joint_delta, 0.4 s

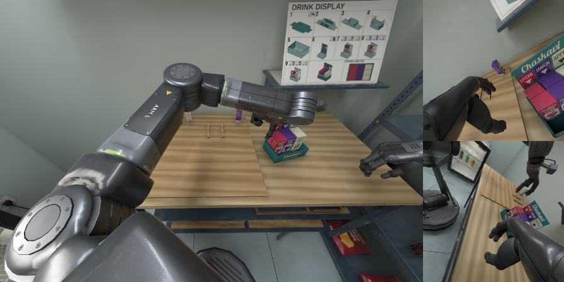R joints 85 24 -62 30 102 -103 -96, 587 -249 134, 0 0 -100, -26 97 0, 31, tips 15 24 124, 24 70 126, 7 70 126, -10 40 66, -22 39 60. L joints 102 19 -102 89 60 -104 116, 558 134 167, 10 12 -99, -63 -76 -15, 70, tips 15 -4 124, 24 -89 126, 6 -89 125, -10 -41 66, -21 -39 60. Torso joints 309. Base. Head 35 43. Camera 76 46 543, 58 41 -70, 57 -82 -2

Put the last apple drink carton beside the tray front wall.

R499500500499500501499499t500500500i500500500m500500500r500500500l500500499 L510658492552478562415499t500500500i500500500m500500500l500500500 T501 B500500500
